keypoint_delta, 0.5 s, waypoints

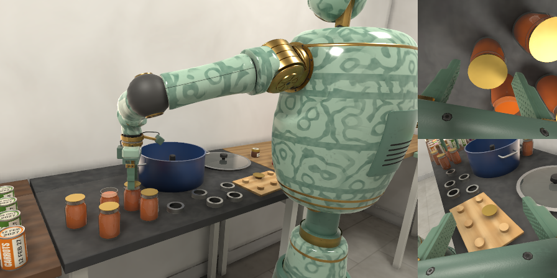R 405 289 1270, -92 29 -25, -26 0 97, 90. L -222 379 895, 0 100 0, 13 0 -99, 70. Base. Camera 479, 1 25 97, 100 -6 0

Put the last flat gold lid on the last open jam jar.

R500500500 L507471504503500499496500498 B500500500
